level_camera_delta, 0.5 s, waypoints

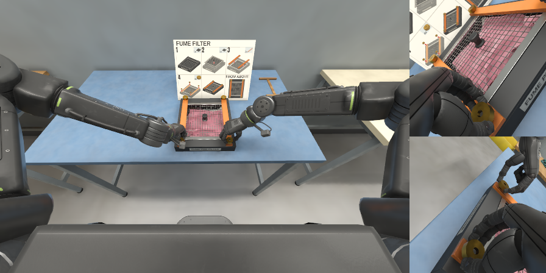R 108 487 321, 2 100 0, -100 2 -4, 20, tips 14 24 104, 20 55 105, 6 57 104, -8 33 50, -18 33 45. L -103 486 318, 0 100 -1, -29 -1 -96, 20, tips 14 -24 104, 20 -57 105, 4 -57 105, -8 -34 50, -18 -34 45. Base. Head 0 55. Camera 553, 0 82 57, 100 0 0

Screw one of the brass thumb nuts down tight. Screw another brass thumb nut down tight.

R500500501501543501486t498516495i498492498m499491497r500500498l500501498 L499501501501551499486t500482494i498510498m500511496r500499498l500499498 B500500500
